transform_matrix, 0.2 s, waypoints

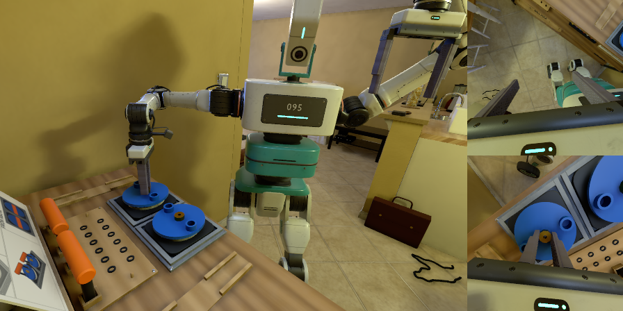R 216 -478 867, 0 0 -100, 99 15 0, 27. L 294 220 1249, 0 0 -100, 0 -100 0, 128. Base. Camera 866 -182 1272, -93 0 -37, -3 100 7
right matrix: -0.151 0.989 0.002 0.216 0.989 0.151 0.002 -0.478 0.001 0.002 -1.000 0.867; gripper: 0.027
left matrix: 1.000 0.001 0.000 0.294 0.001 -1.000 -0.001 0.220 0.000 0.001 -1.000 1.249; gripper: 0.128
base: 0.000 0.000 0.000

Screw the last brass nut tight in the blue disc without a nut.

right matrix: 0.695 0.719 -0.003 0.216 0.719 -0.695 0.002 -0.478 -0.001 -0.003 -1.000 0.867; gripper: 0.017
base: -0.001 0.000 0.000
